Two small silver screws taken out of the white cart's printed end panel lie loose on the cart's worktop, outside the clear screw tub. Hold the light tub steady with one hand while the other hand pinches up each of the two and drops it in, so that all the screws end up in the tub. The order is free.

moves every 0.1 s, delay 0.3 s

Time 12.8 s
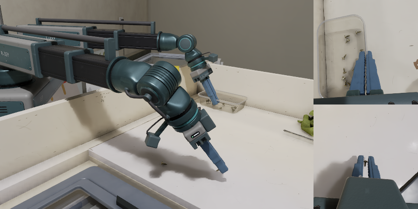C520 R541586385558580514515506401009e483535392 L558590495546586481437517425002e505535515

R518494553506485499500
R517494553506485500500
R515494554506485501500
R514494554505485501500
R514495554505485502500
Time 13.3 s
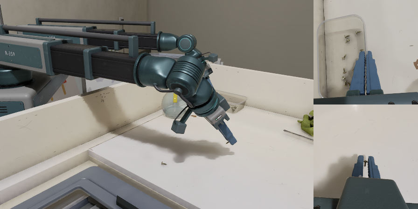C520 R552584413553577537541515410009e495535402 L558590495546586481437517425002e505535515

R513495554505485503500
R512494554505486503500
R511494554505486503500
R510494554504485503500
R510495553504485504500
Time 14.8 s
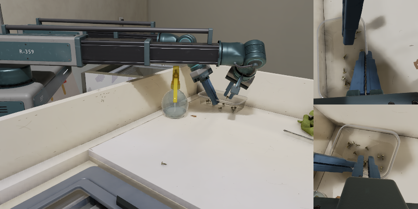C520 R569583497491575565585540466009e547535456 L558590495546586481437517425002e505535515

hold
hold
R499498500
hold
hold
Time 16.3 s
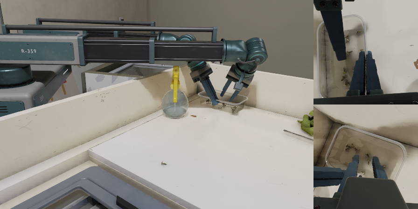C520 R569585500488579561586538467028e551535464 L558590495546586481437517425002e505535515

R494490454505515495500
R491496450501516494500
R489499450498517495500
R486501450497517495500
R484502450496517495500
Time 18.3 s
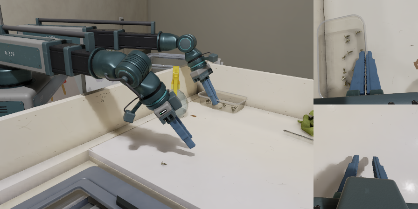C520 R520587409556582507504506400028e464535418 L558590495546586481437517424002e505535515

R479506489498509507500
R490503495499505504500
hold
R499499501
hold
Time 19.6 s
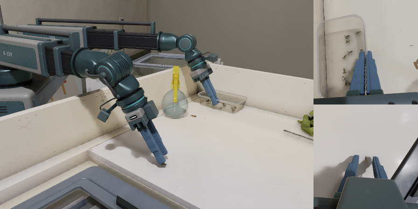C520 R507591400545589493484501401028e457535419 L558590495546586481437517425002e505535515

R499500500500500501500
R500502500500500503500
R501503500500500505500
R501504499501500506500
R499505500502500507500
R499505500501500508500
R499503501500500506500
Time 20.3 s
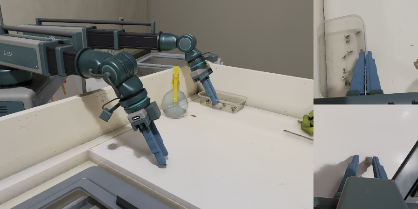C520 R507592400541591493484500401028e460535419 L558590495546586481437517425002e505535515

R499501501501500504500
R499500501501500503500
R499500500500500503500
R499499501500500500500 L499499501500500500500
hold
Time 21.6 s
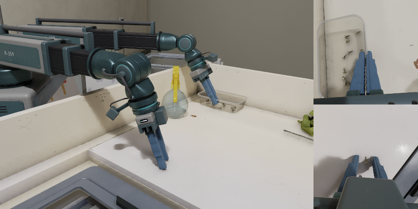C520 R507595400530595495484500401028e467535417 L557590495546586481437517425002e505535515

hold
hold
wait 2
R499495501499500495500
R500491502499499490500
R503487505499497486500
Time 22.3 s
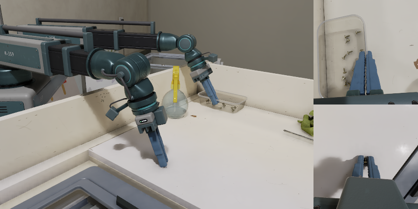C520 R507595400530595495484500401009e467535417 L557590495547586481437517425002e504535515

R508484509500494485500
R514484517501490486500
R521485524503486488500
R528487532504484491500
R532489537505484493500
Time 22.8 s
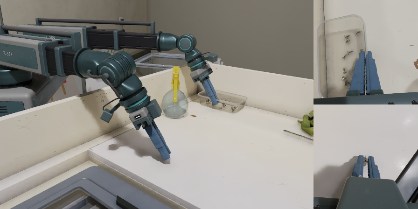C520 R510590403549587497490503401009e459535419 L558590495547586481437517425002e505535515

R533490541506483495500
R533491543507482497500
R532492544507482498500
R531493545507483499500
R530493546506483500500
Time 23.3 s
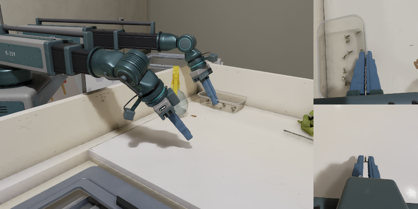C520 R526585421558579521520511403009e466535421 L557590495547586481437517425002e505535515

R529494546506482501500
R528494546506482502500
R527494547506482502500
R525493548506482502500
R523494548505483503500
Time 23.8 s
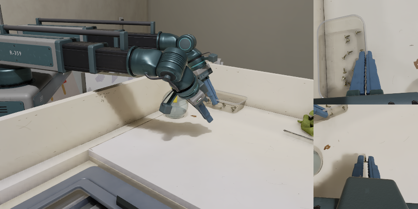C520 R543583445546575547550522416009e488535425 L557590495547586481437517425002e504535515

R522494548505483504500
R521494548504483504500
R520495548504483504500
R519495548503483505500
R518499547500483505500
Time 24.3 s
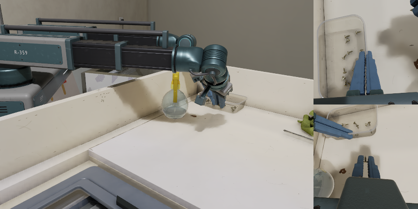C520 R558580473521572567574533441009e520535438 L557590495547586481437518425002e504535515

R515503545497484505500
R511508538493485504500
R508512528490486503500
R505512519490489502500
R503508513492493501519
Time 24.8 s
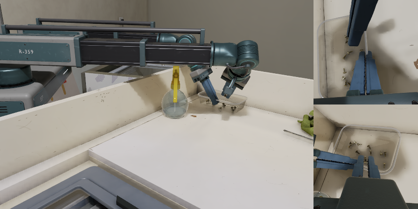C520 R566581495496573568584540463009e541535453 L557590495547586481437518425002e504535515

R501504507495496500500
hold
hold
hold
hold
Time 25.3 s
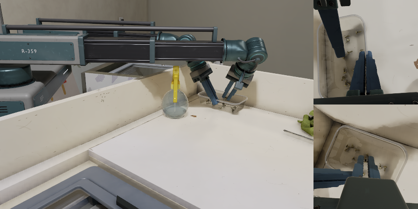C520 R569587503484581556588537470009e553535469 L557590495547586481437517425002e504535515

hold
hold
hold
hold
hold
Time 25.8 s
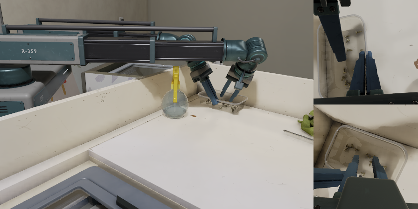C520 R569587503484581556588537470028e553535469 L557590495547586481437517425002e504535515

hold
R499498500 L499498500500500500534
hold
hold
hold
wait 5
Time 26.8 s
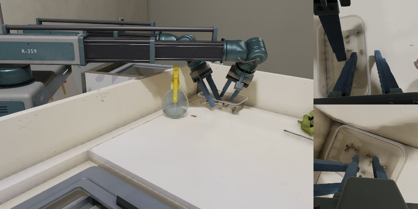C520 R569587503485581556588537470028e553535469 L557590495547586481437517425036e504535515

R499497500
R499494500e501496500 L499494500e502496500
R499487500e501489500 L499487500e502489500
R499479500e501482499 L499479500e501482501
R498472500e501478498 L499473500e499478501
R499468501e502477496 L499468501e497477502
R499469501e502477497 L499469501e497477502
R499471500e502478499 L499471501e500478501
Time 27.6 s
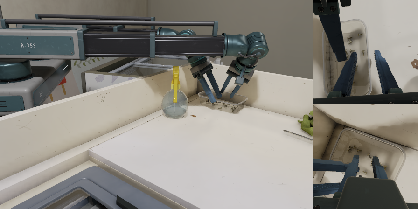C520 R569581503484581556588537470028e553531469 L558584495547586481437517425036e504531515

R499472500e501478499 L499472500e501478500
R499472500e501478500 L499472500e501478500
R499472501e501478500 L499472500e500478500
R499474501e501478501 L499474500e502478500
R499479501e500479503 L499479500e504479499
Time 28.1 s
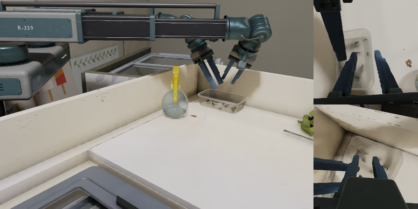C520 R569567503484580557588538471028e553516468 L558570495548586480437518425036e504516515

R499487500e500487502 L499487501e503487500
hold
hold
L499499500
hold
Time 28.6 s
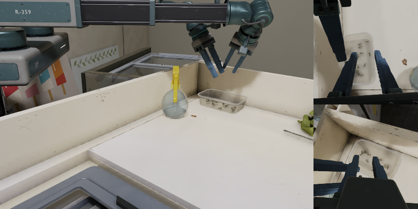C520 R569559503485582556588537470028e553507469 L558562495546587481437517425036e505507515

hold
hold
hold
hold
hold
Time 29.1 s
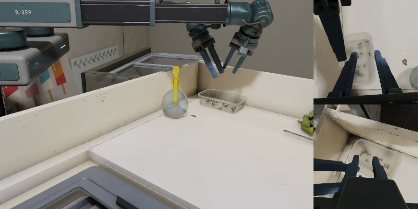C520 R569559503485581556588537470028e553508469 L558562495546587481437517425036e505508515

hold
hold
hold
hold
hold
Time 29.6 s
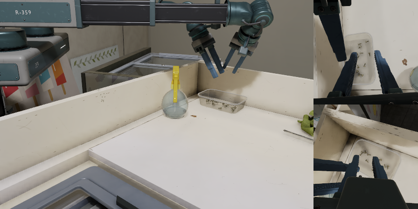C520 R569559503485581556588537470028e553508469 L558562495546587481437517425036e505508515

done
